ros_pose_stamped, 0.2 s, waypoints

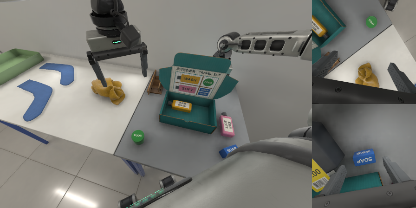R 420 -455 886, 0 0 -100, -61 -79 0, 80. L 401 -51 1068, 0 0 -100, 0 100 0, 110. Base. Head -23 50. Camera 111 -29 1275, 59 -25 -77, -38 -92 0
right_pose: {position: {x: 0.4203, y: -0.4547, z: 0.8862}, orientation: {x: -0.946, y: 0.325, z: 0.000, w: 0.001}}
right_gripper: {position: 0.0796}
left_pose: {position: {x: 0.4006, y: -0.0508, z: 1.0679}, orientation: {x: 0.000, y: -1.000, z: 0.000, w: 0.000}}
left_gripper: {position: 0.1100}
base: {forward: 0.0000, left: 0.0000, turn_left: 0.000}
head: {pan: -0.395, tilt: 0.880}

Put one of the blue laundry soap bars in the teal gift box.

right_pose: {position: {x: 0.4186, y: -0.4529, z: 0.8776}, orientation: {x: -0.947, y: 0.320, z: 0.000, w: 0.001}}
right_gripper: {position: 0.0781}
left_pose: {position: {x: 0.4007, y: -0.0501, z: 1.0681}, orientation: {x: 0.000, y: -1.000, z: 0.000, w: 0.000}}
head: {pan: -0.397, tilt: 0.875}
